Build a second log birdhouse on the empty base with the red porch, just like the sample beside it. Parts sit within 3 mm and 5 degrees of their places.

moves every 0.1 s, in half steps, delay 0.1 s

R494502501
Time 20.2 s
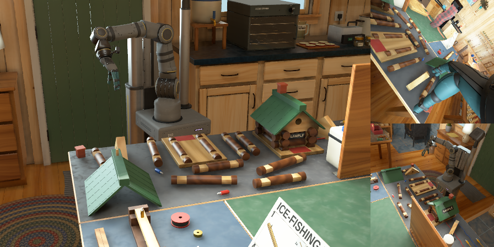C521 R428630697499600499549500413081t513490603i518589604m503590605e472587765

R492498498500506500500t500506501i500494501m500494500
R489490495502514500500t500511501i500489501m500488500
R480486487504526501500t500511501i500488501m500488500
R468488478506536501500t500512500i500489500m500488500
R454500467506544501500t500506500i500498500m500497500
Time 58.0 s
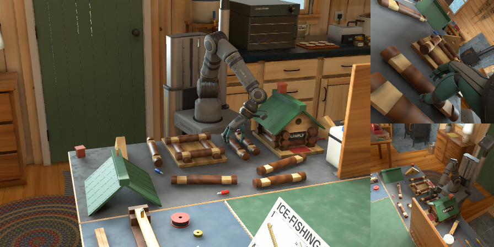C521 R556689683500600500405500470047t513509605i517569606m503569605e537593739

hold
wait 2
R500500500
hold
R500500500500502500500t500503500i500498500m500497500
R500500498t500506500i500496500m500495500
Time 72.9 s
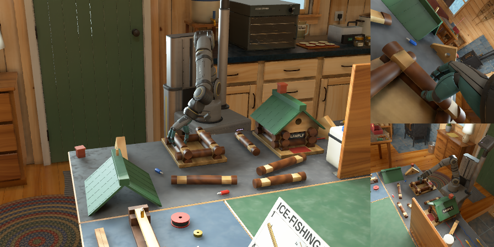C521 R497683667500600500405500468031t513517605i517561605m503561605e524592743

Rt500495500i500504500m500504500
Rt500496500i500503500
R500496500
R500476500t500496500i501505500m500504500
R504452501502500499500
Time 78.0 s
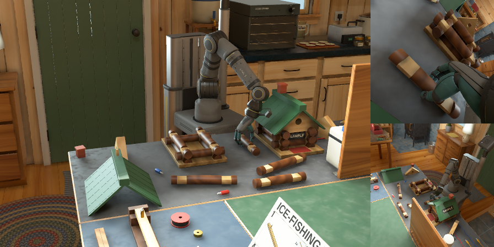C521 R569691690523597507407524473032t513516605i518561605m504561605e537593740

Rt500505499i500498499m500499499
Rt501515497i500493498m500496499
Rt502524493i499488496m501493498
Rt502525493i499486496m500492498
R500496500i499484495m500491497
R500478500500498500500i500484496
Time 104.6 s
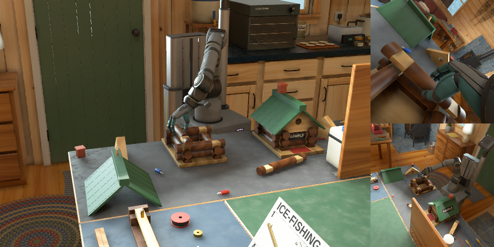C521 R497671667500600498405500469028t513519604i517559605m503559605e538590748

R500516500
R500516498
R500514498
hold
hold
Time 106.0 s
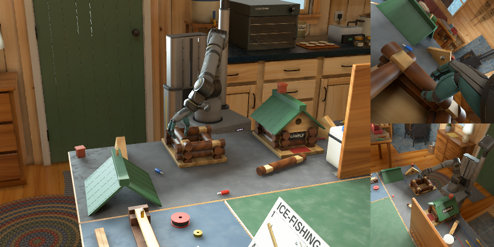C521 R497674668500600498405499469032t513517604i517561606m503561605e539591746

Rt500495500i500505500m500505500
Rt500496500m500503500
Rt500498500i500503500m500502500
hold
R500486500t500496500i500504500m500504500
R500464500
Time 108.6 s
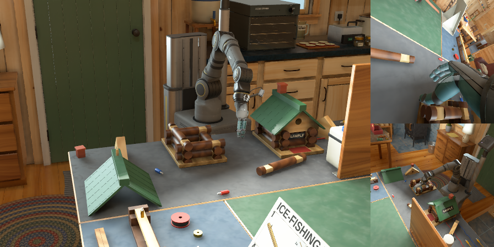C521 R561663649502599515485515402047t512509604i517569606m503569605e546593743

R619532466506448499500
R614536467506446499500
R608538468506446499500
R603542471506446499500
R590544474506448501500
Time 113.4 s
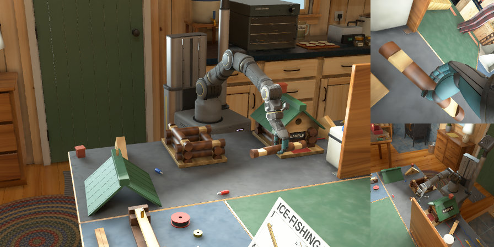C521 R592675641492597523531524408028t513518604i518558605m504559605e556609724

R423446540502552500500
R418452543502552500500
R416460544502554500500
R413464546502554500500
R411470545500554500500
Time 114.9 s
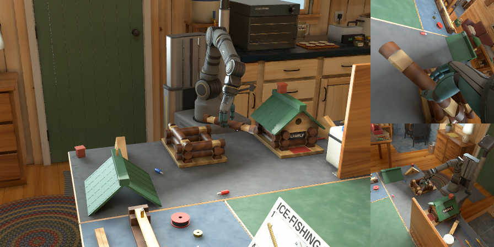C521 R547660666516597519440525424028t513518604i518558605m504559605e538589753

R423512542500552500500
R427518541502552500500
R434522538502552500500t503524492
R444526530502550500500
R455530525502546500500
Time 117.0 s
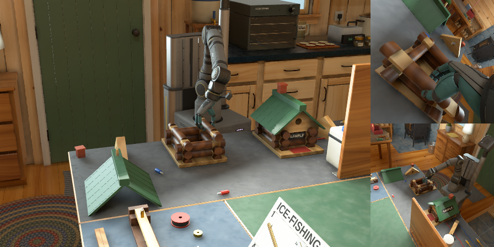C521 R526668677524597507407525472028t513518604i518558605m504559605e534588756

R500514500502500492500
R500516500501500496500
R500516500
R500516500
R500516500
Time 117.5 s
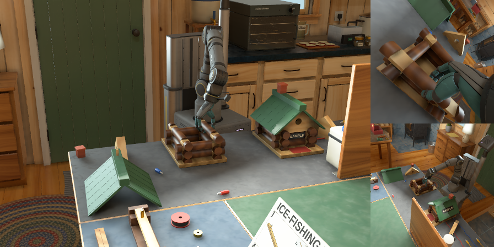C521 R527671677528595509409530472028t513518604i518558605m504559605e534588755

R500516500
R500516500
hold
hold
hold
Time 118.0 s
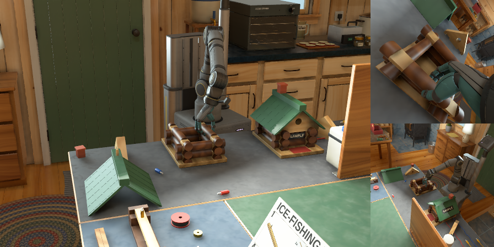C521 R527674677529595509409530472028t513519604i518558605m504559605e535588754

hold
Rt501514497i499491498m500495499
Rt500501500i500499500m500499500
Rt500499500i500501500m500501500
Rt500499500i500502500m500502500
Rt500499500i500502500m500502500
R500500498t500498500i500502500m500503500
Rt500495500i500505500m500505500
Rt500497500i500504500m500503500
hold
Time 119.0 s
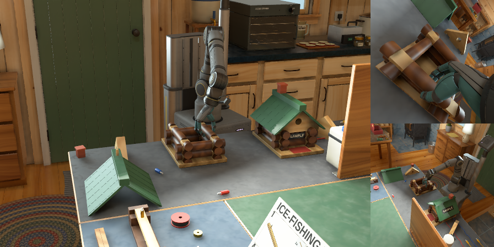C521 R527674677529595509409530472036t513514605i518562605m504563605e535588754

R500496500t500499500i500502500m500502500
R500476500t500496500i500504500m500504500
R496450499
R473426492499500504500t500497500
R444414485498502508500
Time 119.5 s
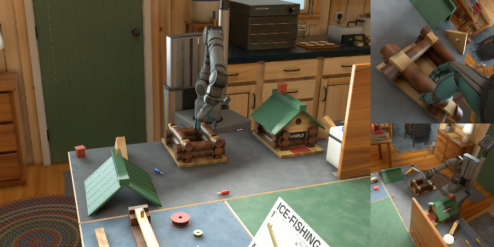C521 R527673677529595509409530472044t513511605i518567605m504567605e534588755

R407420474497502512500
R382434468497502514500
R365452464497502514500
R355464462497502514500
R349474461497502514500
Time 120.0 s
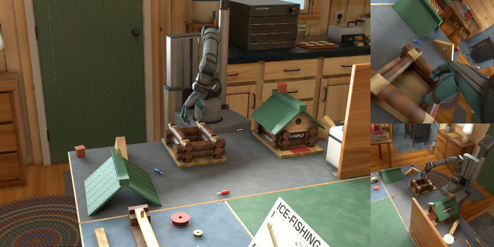C521 R511658673523597507407524473047t513509605i518569605m504569605e533588755

R347480460497502514500
R347486460495502513500
R345490460495502513500
R345496460495500513500
R345500460495500513500
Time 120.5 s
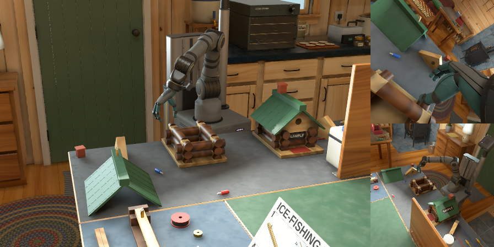C521 R482654665515599505405516474047t513509605i518569605m504569605e534592742

R347508460497500514500
R349514461496502516500
R357524463494502515500
R370534466494502515500
R399542475495502513500
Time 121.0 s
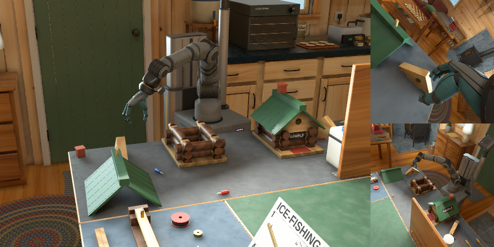C521 R453655658507600503404507474047t513509605i518569605m504569605e525601726

R432544482
R463532489496500507500
R483518494
hold
hold
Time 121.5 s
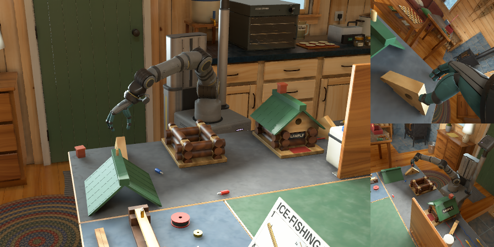C521 R439662655501600501403501475047t513509605i518569605m504569605e518608720

hold
hold
R502518500
R502538500500502500500
R502560500
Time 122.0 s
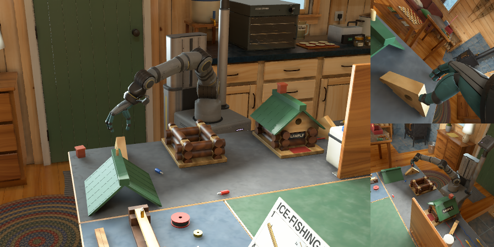C521 R439663655500600500403500475047t513509605i518569605m504569605e519609720

R502570500
R502564500
R502552500
R502534500
hold
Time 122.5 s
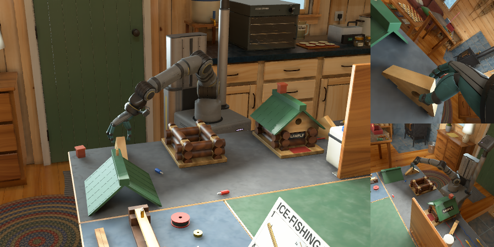C521 R439674655500600500403500475047t513509605i518569605m504569605e519611717

hold
hold
hold
Rt500504500i500497500m499497500
Rt500506500i500495500m499495500
R500498500
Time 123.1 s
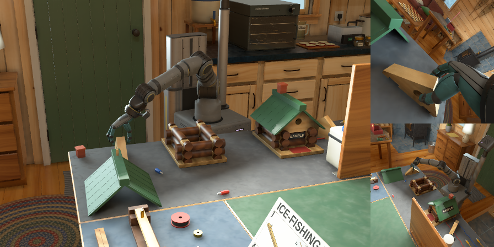C521 R439676655500600500403500475047t513509605i518568605m504568605e519611717

Rt500505500i500495500m500495500
Rt500504500i500495500m500495500
R500500500t500504500i500495500m500495500
R500500500t499504500i500495500m500495500
Rt499500500m501500500
Rt500508498i499495499m500498499
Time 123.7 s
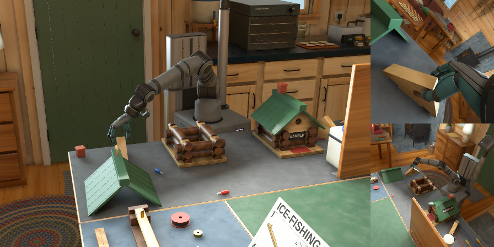C521 R439676655500600500403500475031t513517605i518560606m503561605e519611717

Rt501517495i499490497m500495498
Rt502524493i499486496m500493498
Rm500493498
R500494500500498500500i500485496m501491498
R502474500500496500500
R504450501500490500500
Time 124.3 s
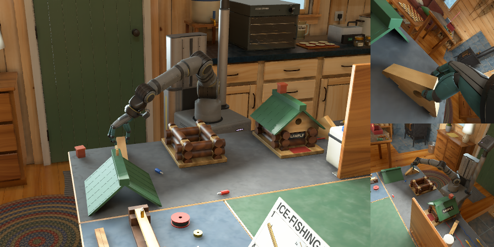C521 R439676655500600500403500475028t513519604i518559605m503560605e519611717

R515422508500478500500
R527406515500466500500
R546404525500456500500
R558408532500450500500
R573420538500446500500
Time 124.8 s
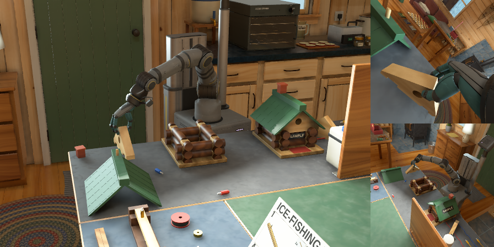C521 R441665656500600500407500464028t513518604i519558605m504559605e520604724

R581430541500446500500
R588440545500444500500
R592446548500444500500t503523493
R593454548500444500500
R597458551500446498500
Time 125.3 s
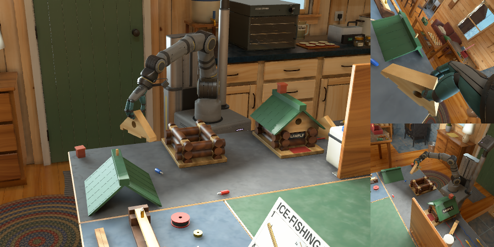C521 R457650664500600500427500432028t513518604i519558605m504559605e524592744

R597466551502446499500
R599470552502446499500
R599476552502444499500
R599480550500444498500
R597484549500444498500
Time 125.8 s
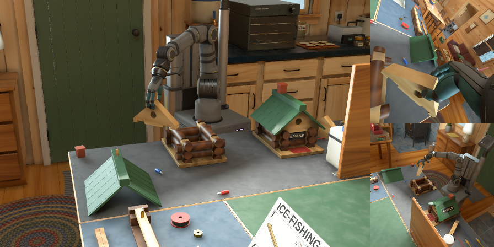C521 R475644674500600500455500411028t514519604i519558605m504559605e527587763

R595488549500446498500
R593494548500446498500
R592500548500446500500
R586508545502444500500
R581514541502446499500
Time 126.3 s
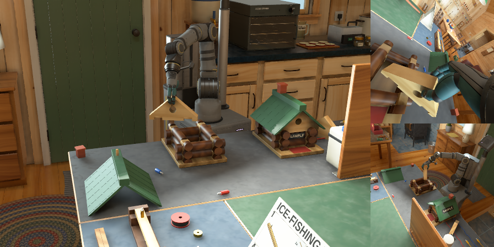C521 R492642683500600499489499401028t514519604i519559605m504559605e527589780

R568522534502448499500e474514541
R555526527500452498500
R537528517500460498500
R522526509500470498500
R511518505502480499500
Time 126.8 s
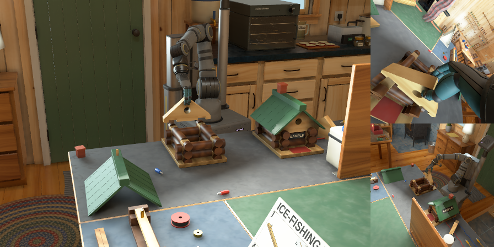C521 R505646690500600499522500402028t514519604i519559605m504559605e523591788

hold
hold
R500500498
hold
hold
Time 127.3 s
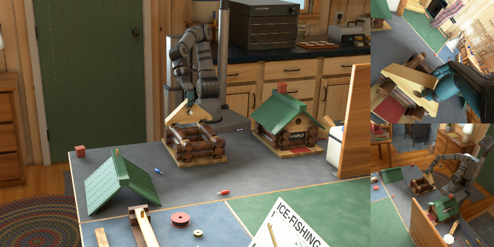C521 R506648691500600500530500405028t514519604i519559605m504559605e521591788

hold
R500500498
R502504499499502504500
R502508499497502505500
R502512499497502505500
R502514499
R502516499t503523494m499492497
R500516498
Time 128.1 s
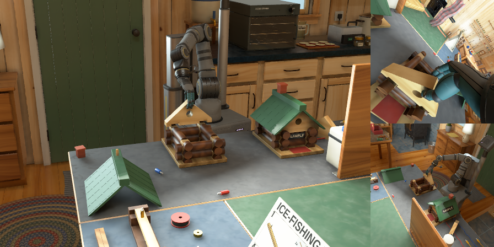C521 R507649691498600499529500404028t514519604i519559605m504559605e522591788

R500516498
R500516498
R500516498
R500516498
R500514498
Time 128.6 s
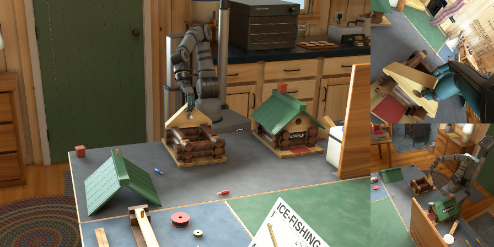C521 R507653691498600499529499404028t515518605i518559605m503559605e521591788

R500498498
hold
hold
hold
hold
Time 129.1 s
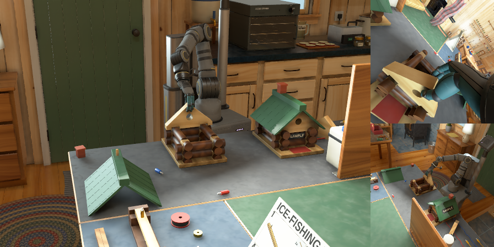C521 R506653691498600499529500404028t514518605i518558605m503559605e521591788

hold
R502496499
R502492499501500502500
R502490500503496505500t501523493
R502490500504494507500
hold
R502496500503496505500
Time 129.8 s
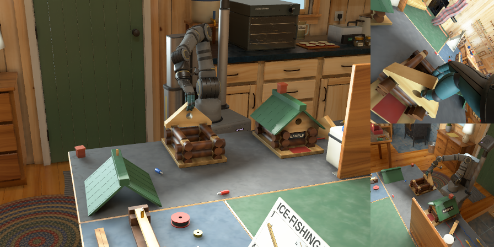C521 R507652691496600500530501405028t514518605i518559605m503559605e522591788

hold
hold
hold
hold
R499500498499498496500
R497500497499498494500
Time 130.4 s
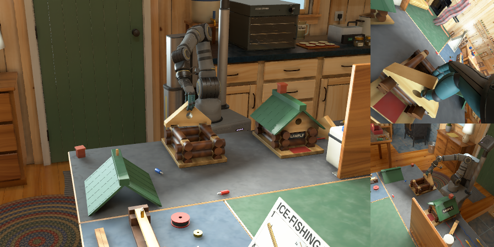C521 R507651691494600501532503405028t514518605i518559605m503559605e522591788

R497502497500498492500
R499502498
R500506498t500523493
R500510498
R500514498
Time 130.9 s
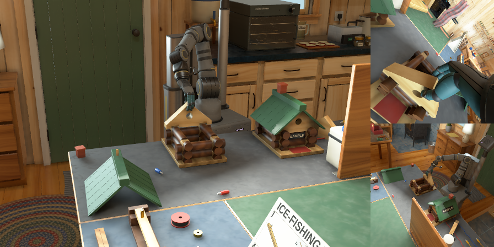C521 R506652691498600501533501406028t514518605i518559605m503559605e521591787

R500516498
R500514498
hold
hold
hold
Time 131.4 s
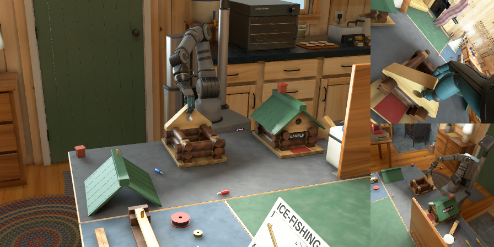C521 R506654691498600501533501406028t513518605i518559605m503559605e521591786

Rt500517495i499489497m501494498
R500500498498500500500t500506499i500496499m500498499
Rt500499500i500501500m500501500
Rt500499500i500501500
Rt500499500i500502500m500502500
Rt500498500i500502500m500503500
Rt500495500i500506500m500506500
Ri500505500m500504500
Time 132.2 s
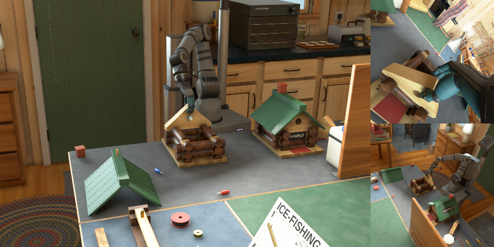C521 R506655691498600500533500406034t514515605i518562605m503562605e521591787

Rt499498500i500503500
R500496498t499499500i499502500m501501500
R500476498t499497500i499504500m501504500
R502452499502498500500
R511432498502490500500
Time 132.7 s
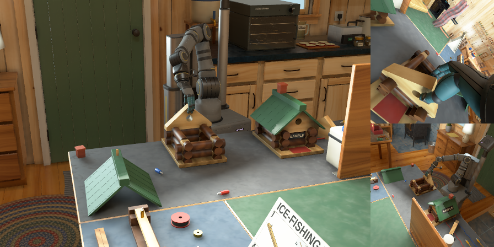C521 R507653691498600500533500406044t513511605i518568606m504567605e521591787

R523424497502478500500
R549430493502464500500
R576442491500454500500
R601456489500448500500
R620466487500446498500
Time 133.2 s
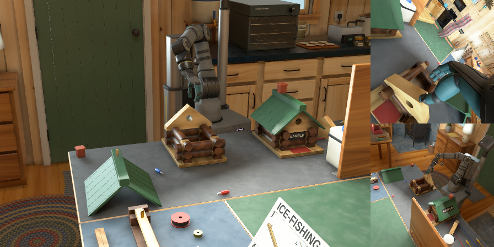C521 R512641690498600500546501411047t512509605i517569605m504569605e520591787

R633472486500446498500
R641478486500446498500
R647482485500446498500
R649486485500446498500
R651490486500444498500
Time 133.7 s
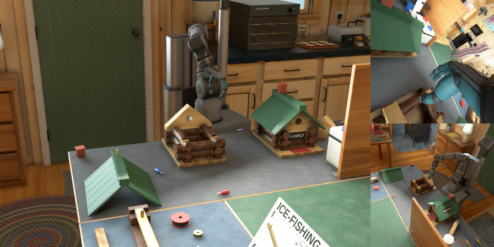C521 R536636688498600500574501433047t512509605i517569605m504569605e519590781

R653492486500444498500
R653494486500444498500
R654494484500446498500
R649496485500446498500
R645498484500446498500
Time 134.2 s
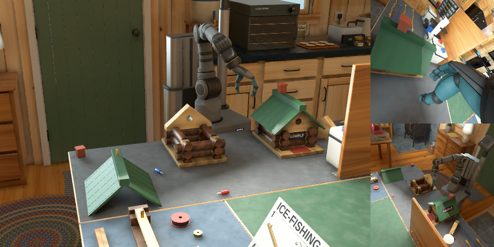C521 R567634685498600500594501466048t512509605i517569605m504569605e524587769

R639500487500446498500
R630502489500446498500
R611502491500448498500
R590502492500452498500
R561502494500460498500
